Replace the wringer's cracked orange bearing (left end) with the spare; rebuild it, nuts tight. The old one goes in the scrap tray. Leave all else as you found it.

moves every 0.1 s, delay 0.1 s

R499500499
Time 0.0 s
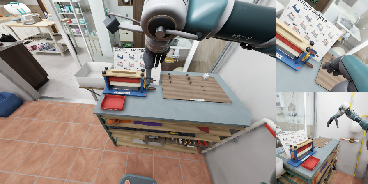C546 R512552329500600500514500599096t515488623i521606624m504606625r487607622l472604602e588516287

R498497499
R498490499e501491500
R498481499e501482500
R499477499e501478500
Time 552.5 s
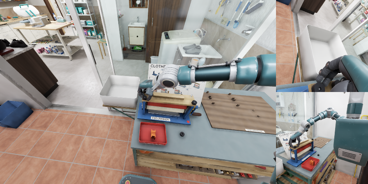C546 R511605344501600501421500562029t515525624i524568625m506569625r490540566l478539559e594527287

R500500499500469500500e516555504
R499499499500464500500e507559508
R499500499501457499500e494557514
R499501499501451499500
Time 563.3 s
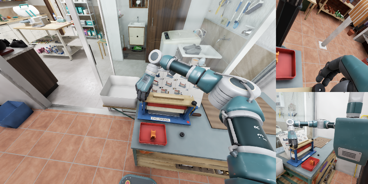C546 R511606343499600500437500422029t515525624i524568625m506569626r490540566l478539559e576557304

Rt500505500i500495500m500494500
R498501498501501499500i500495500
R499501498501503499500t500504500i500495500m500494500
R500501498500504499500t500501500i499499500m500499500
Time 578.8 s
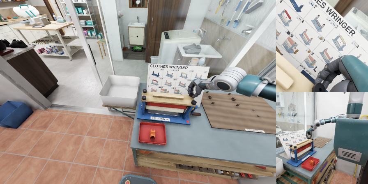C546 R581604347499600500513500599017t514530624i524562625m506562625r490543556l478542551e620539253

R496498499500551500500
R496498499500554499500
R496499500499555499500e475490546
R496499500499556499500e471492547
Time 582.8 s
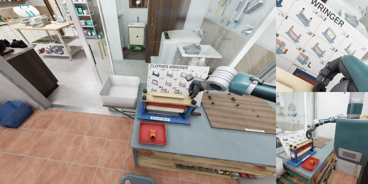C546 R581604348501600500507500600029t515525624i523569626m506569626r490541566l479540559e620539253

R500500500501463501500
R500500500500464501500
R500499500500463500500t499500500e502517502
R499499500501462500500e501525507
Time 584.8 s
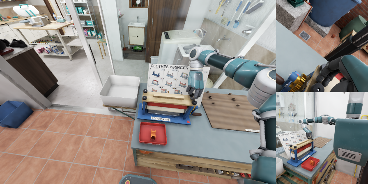C546 R581604347499600500491500400029t515525624i523569626m506569626r490541566l479539560e591543294

hold
R499499499t500505500i500494500m500494500
R500499499500501499500
R501499498500502499500t500505500i500494500m500494500
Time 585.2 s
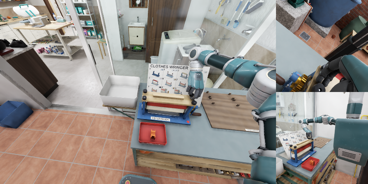C546 R582604347500600500491500400022t515528625i523565626m506565626r490541566l479539560e590543295

R501499498500504499500t500502500i500494500m500494500
R500499498500507500500t501500500i500494500m500499500
R500500499500512500500t501502499i500498499m500498499
R500500499500521500500t502508498i500498499m500496498l500500499
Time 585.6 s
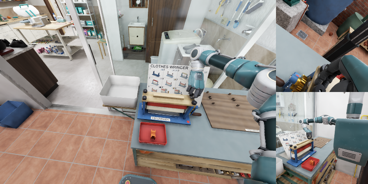C546 R582604347500600500481500402020t514527625i524561626m506564626r490541566l479539560e591543294

R499500500500530500500t502514497i499496498m500493497r500500497l501500497
R499499499501542500500t502515496i499494498m500491496e517505488
R499499499501551500500i499493498m499490496r500500497l501501497
R500498499501555500500t501513496r500500497l501501497e531500470
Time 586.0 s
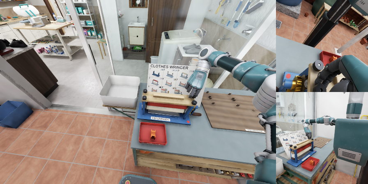C546 R582604347501600500432501427017t515530624i524561626m507564626r490540563l479539557e598545289

R500498499500556501500
R500498499501556501500r500500497l500500498e534496459
R500498500501556501500r500500497l500500498
R500498500501556500500e528493454
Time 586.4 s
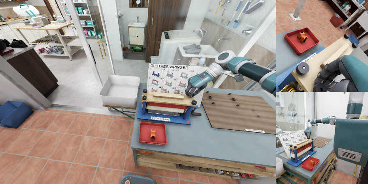C546 R582604347501600500400501496017t515531624i525562626m506564626r490540560l479540554e611544273

R500497500501556500500i498492497r500501497l500501498
R500497500501553500500
R500497500502549500500e513491465
R500497500502544500500
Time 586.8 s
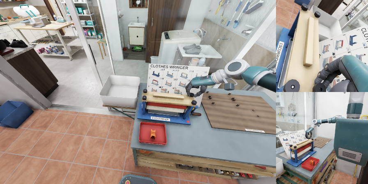C546 R582605347501600499424501565017t516531624i525562626m506563626r490541557l479541552e619541257

R500497500502539500500t499512497i498491497r499501499l500501499e503484482
R500497500501535500500
R500497499501534500500e501494493
R500498499501534500500e503506495
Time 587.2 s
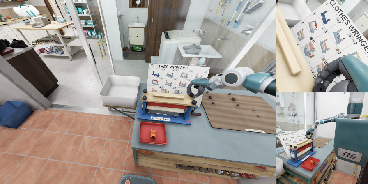C546 R582605347500600499467501594017t515531624i525562625m505563626r490542556l478542551e620536251

R501498499501535500500e503512499
R500498499500537499500e501513506
R500498499500543499500e497511516
R501498500500549499500
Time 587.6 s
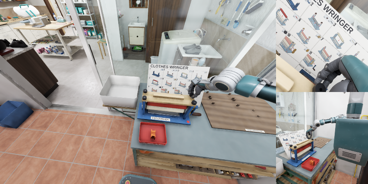C546 R582605347500600500520501598017t515531624i525562625m505563626r490542556l478542551e620540254

R501498500500554499500
R500499499500556499500
R500499499500556499500e474492545
R500499499500556499500e470490544
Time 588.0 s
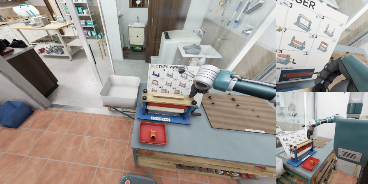C546 R582605348499600500583500556017t515530625i525561625m505562625r490542556l478542551e612538270

R500499498500556499500e468492542
R500499498499556500500t499514495m501494497r500501499
R500499498499556500500e472503532
R500500498499556500500e470500530
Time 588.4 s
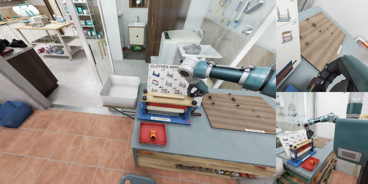C546 R582605347500600501598501480017t513529624i524560625m506562625r490543556l478542551e601537284

R499499497499555499500e470495526
R499499498499553500500t502515496i498495499m500494498e473495521
R499499498500540500500e480496515
R499499498500526500500
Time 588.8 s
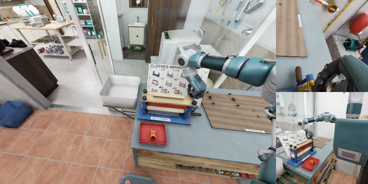C546 R582604347501600500561500421017t512529624i524560625m507562625r490543556l478542551e590535292

R498499498500518500500t504515496e490498507
R498500498499517501500e479483509
R498500498500517500500e471473510
R499499499501515500500e473479510
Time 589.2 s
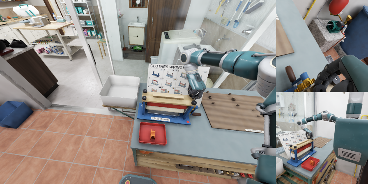C546 R582604347501600500539500408017t514529624i524560625m507562625r490543556l478542551e583529295

R499499500500510500500e482491506
hold
R500500499500501500500
hold
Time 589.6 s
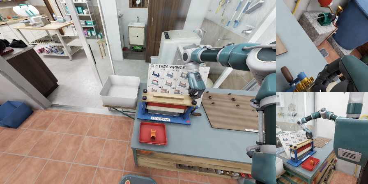C546 R582604347500600500530500405017t513529624i524560626m507562626r490543556l478542551e579526297

R499499499
R499499499500497500500t502508499i499497499m500496499
R499500499500491500500t500499500i500499500m500499500e504503498
R499500499500482500500i500501500m500501500e509504496
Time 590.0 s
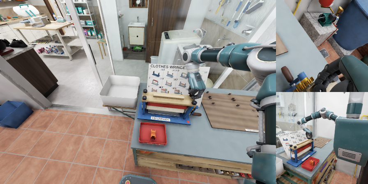C546 R582604347500600500535500406018t514529624i524561626m506563626r490543556l478542551e580526296

R499500499500473500500t500498500i500502500m500502500e512502493
R499500499501462500500t500498500i500503500m500503500e515499491
R498499499501453500500t500498500i500503500m500503500e520496485
R498498498501448500500t500496500i500506500m500504500r500499504l500499503e525498481
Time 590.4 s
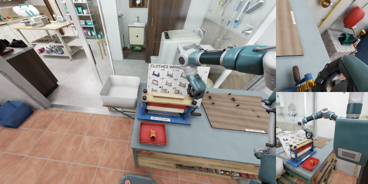C546 R582605347500600500576500435024t514526624i524564626m506566626r490543556l478542551e586525292

R499498498500446499500t501496500r500499503e531505478
R499499499500446499500t501499500r500498507l501498506e536512474
R499499500501446500500t501501500r500499504l500499503e539517469
R499499500501446500500
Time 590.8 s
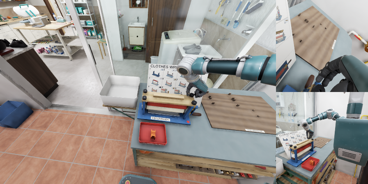C546 R582604347500600500600500507030t515523624i524568626m506569626r490541562l478540556e600528281

R499499499501446500500t500502500m500500499r500500502l500500502e536513460
R498498499501446499500r500500502e535519458
R499499499501446499500r500500502
R500499499501447500500r500500502l501500502
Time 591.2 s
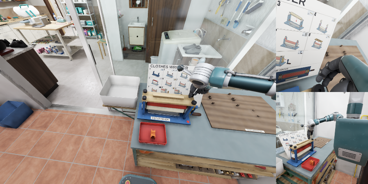C546 R582604348501600500566500575028t515525624i524568626m506568625r490541564l478540558e614535265

R500499499500447500500r500500502e521513459
R499499499501450500500
R499499500501456501500
R500499500500460501500
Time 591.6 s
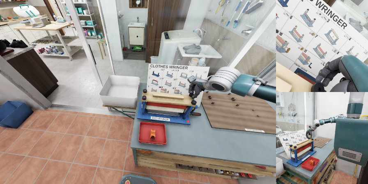C546 R582604348501600500501500600028t515525624i524568626m506568625r490541566l479539559e620540252

R500499500500462501500
R500500500501463501500e502514500
R500500500501463500500e501522506
R499500500500460500500e499526512
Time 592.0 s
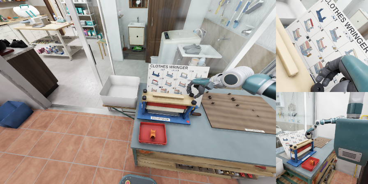C546 R582604348501600500450500586028t515525624i524568626m506568625r490541566l479539559e621545252

R499500499500456500500
R499500499500452500500
R498500499500448500500
R497500499500446500500
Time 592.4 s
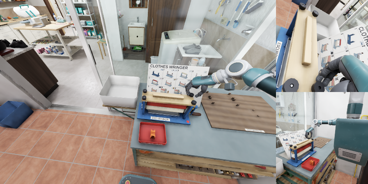C546 R582604348500600500407500537029t515525624i524569626m506568625r490541566l479539559e618551262

R498500499500445500500
R498500499500445499500e468500549
R498500499500445499500
R498499499500445499500e462495544
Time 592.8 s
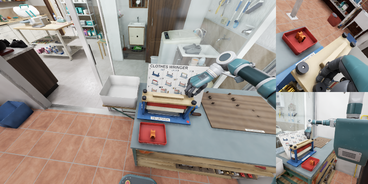C546 R582605348499600501408500461028t515525624i524569626m506568625r490541566l479539559e606553280

R499501498500445498500
R499499498501446498500e467488532
R499499498500447498500e469478525
R500498499500455497500e474475519
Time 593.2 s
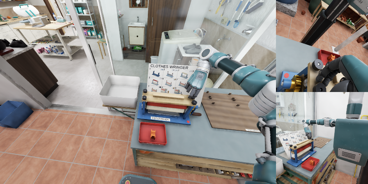C546 R581604347498600501461500408028t515525624i524569626m506568625r490541566l479539559e594547292

R500498499500474498500
hold
R501500498500499499500
hold
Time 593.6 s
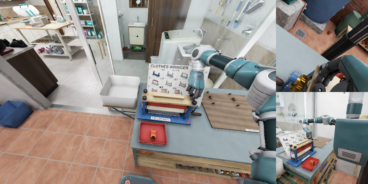C546 R582604347499600500483500401028t515525624i524569626m506568625r490541566l479539559e591544294

hold
hold
Rt500505500i500494500m500496500
R498499498500501499500
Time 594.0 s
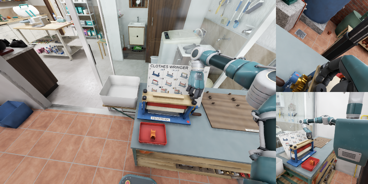C546 R582604347500600500483500401027t515526624i524568626m506568625r490541566l479539559e591544294

R498499498500502500500t500505500i500494500m500496500
R497499499500504500500t500502500i500493499m500496500
R498499499500507500500t500500499i500494500m500498501
R498499499501512500500t500503499i499498499m500499499
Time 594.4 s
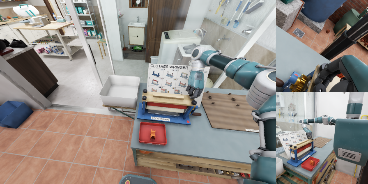C546 R582604347500600500477500403020t515528625i525561626m507565626r490541566l479539559e591544294

R498499499501521500500t501509497i498496498m500497498r500500499l500500499
R498499499500531500500t502514496i498494497m499494497r500500497l500500497e509501493
R498499499500543500500t501511497i499495498m499495498
R498498499500552500500t501510498r500500497
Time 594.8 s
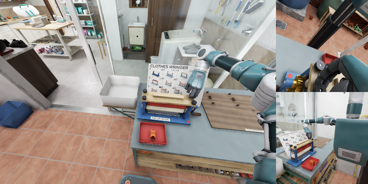C546 R582605347501600500439501421018t515531624i524562625m506564625r490541563l479540557e596545290

R499498499501556501500i499494498r500500497l501501498e534502465
R499498499501558501500l501501498
R499497499500558501500t501510497i498493498m500494498r500500497l501501498e534495454
R499497499500558501500t501512497i498492498r500500497l500500498
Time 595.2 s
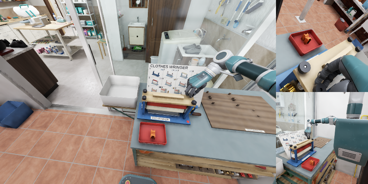C546 R581605347501600500401501489018t515531624i524562625m506565625r490541561l479540555e610544274

R499497500501558500500t501513496m500493497l500500498
R499497500501557500500i498491497r500501497l500500498e521492454
R499497500501551501500l500501498
R499497500501545500500e507486475
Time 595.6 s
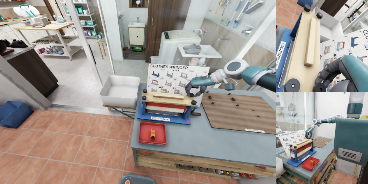C546 R581605347501600499422501563017t515531624i524562626m506564625r490541557l479541552e619541257

R500497500501540500500
R500497500501537500500r499501499
R500498500501535500500e502495491
R499498500500535500500e502504497
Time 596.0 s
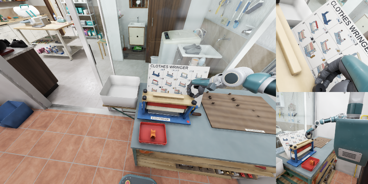C546 R581605347501600500466500594017t515531624i524562625m506564625r490542556l478541551e620536252

R499498499500537500500e502511501
R499498500500539500500e501515507
R500498500501542500500e499517513
R500498499501548500500
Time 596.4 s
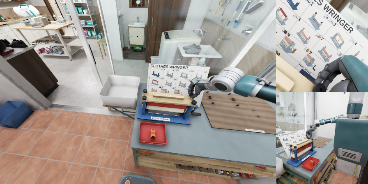C546 R581605347500600500520500598017t515531624i524562625m506564625r489542556l478541551e620542254

R500498499500554500500
R499499500500557500500
R500499499500558500500
R500499499499559500500e469493547
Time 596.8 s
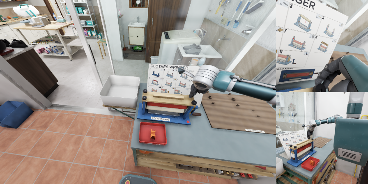C546 R581605348500600501583500555017t515530624i524561625m506563625r489542556l478541551e613541270

R500499498499559500500
R499499498499558500500e468498539
R499500498498558500500e466491534
R499500497498558500500e464484531
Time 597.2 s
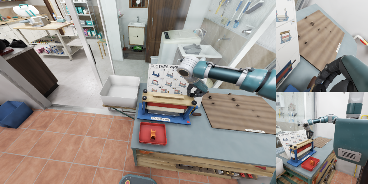C546 R582605347500600501597500476017t514530624i524561625m506563624r489542556l478541551e600538285

R499499497499556500500e469490525
R498499498500543500500
R498499498500527500500t500514496i499493498m501495498r500501499e489505510
R498499498500518500500e491500507
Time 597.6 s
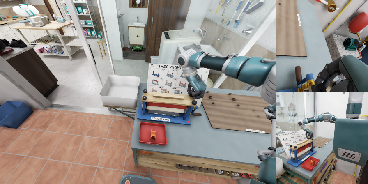C546 R582604347500600500565500424017t515530624i524561625m506563624r490542556l478541551e591536292

R498499498500516500500
R498500498500515500500e491497506
R497500498499514500500e480482507
R498500498500515500500e473474509
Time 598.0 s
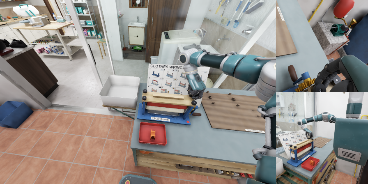C546 R581605347500600500546500411017t514530624i524561625m507564624r490543556l478541551e586532294

R498499498501512500500e479482507
hold
hold
hold
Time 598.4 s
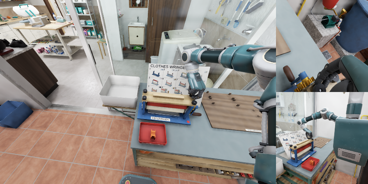C546 R582604347501600501535500407017t514530624i524561625m507564624r490543556l478541551e581527295

R498499498500493500500t501510498i499495499m499496499
R498499498500486500500t500503500i500499500m500499500
R498500498500476500500t500499500i500501500m500501500e506500497
R498500498500466500500t499499500i500501500m501501500
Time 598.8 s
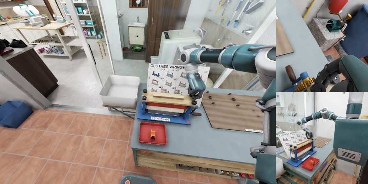C546 R582604347501600501551500414019t515529625i525562626m507564625r490543556l478541551e582526295

R499500498500455500500t499498499i500502499m500502499e516497489
R499499499500446500500t499498500i500502500m500503500e526501482
R499500499500441500500t499498499i500503499m500503500e534506476
R499499499501440500500m500501500e539512471
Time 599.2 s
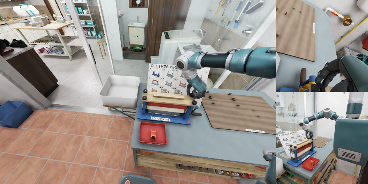C546 R582604347500600500595500468025t514526624i525565625m507567624r490543556l478541551e592525287

R498499499501441499500t500499500i500503500r500499501l500499501e540514467
R498499499501442499500i499503500m500500501r500499502l500499504e541518462
R498499500501442499500m500501501r500498506l500499503
R499499499501442500500t501500500i499501500r500499504l501499506
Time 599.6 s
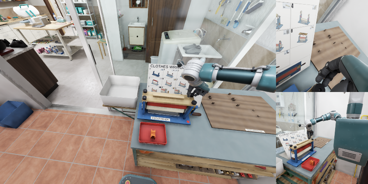C546 R582605348500600500587500549028t514525624i524568625m507568625r490542558l478540554e608531273

R499498499500442500500l501499504e533522452
R499498499501443500500r500498503l501499504
R499499499501448500500r500498503
R499499499501453500500r500499503
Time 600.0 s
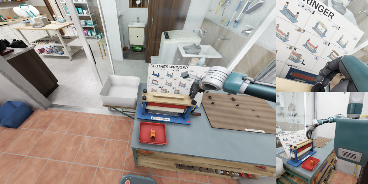C546 R581604348501600500526500596028t515525624i524568625m507568625r490539563l479539559e619539256

R499500499500457500500r500500502l500500501e508506480
R499499500501460501500
R499498501501462501500r500501501
R499499500501463501500r500501501e502516501
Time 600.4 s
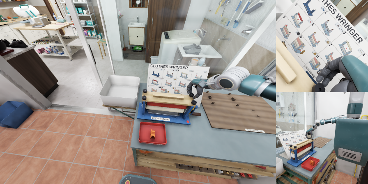C546 R581604348501600500468501595028t515525624i524568625m507568625r490539565l478539560e621542251

R499499500500461500500r500501501e501523506
R499500499500459500500e498528515
R499500499500456500500
R499501499500451500500
